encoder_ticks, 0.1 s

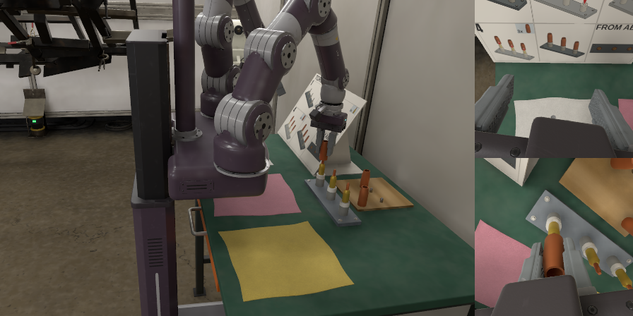R joints -39 29 11 104 0 36 -12, 367 58 956, 0 0 -100, 76 -65 0, 25. L joints 53 -19 26 129 43 32 -96, 295 367 1076, 47 3 -88, -12 -99 -9, 94. Torso joints 719. Base. Camera -97 -981 1414, 17 90 -41, 99 -16 4
1609,2382,2174,3230,2052,2455,1917,25,2650,1833,2342,3520,2535,2410,960,94,719,0,0,2048

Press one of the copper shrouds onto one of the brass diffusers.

1610,2389,2178,3229,2052,2446,1916,0,2650,1833,2342,3520,2535,2410,960,94,719,0,0,2048
